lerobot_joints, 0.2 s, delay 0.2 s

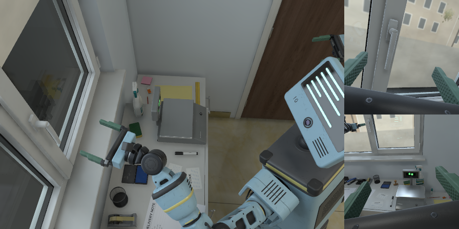R joints 59 73 34 116 -53 75 -8, 298 -350 1443, 59 81 -7, 80 -57 16, 110. L joints 21 117 22 83 -124 37 53, 516 649 1533, 88 46 8, 46 -89 1, 110. Torso joints 468. Camera 17 747 2316, 43 -36 -83, -65 -76 0
{"right_j1.pos": 59.2, "right_j2.pos": 72.6, "right_j3.pos": 33.6, "right_j4.pos": 116.5, "right_j5.pos": -52.8, "right_j6.pos": 74.9, "right_j7.pos": -7.6, "right_grip.pos": 100, "left_j1.pos": 21.4, "left_j2.pos": 117.0, "left_j3.pos": 21.9, "left_j4.pos": 82.9, "left_j5.pos": -124.0, "left_j6.pos": 36.6, "left_j7.pos": 52.6, "left_grip.pos": 100, "t1.pos": 468.1}

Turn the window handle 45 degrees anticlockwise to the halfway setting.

{"right_j1.pos": 59.2, "right_j2.pos": 72.6, "right_j3.pos": 33.6, "right_j4.pos": 116.5, "right_j5.pos": -52.8, "right_j6.pos": 74.9, "right_j7.pos": -7.6, "right_grip.pos": 100, "left_j1.pos": 15.7, "left_j2.pos": 120.0, "left_j3.pos": 23.1, "left_j4.pos": 77.1, "left_j5.pos": -126.2, "left_j6.pos": 35.1, "left_j7.pos": 56.0, "left_grip.pos": 100, "t1.pos": 468.1}
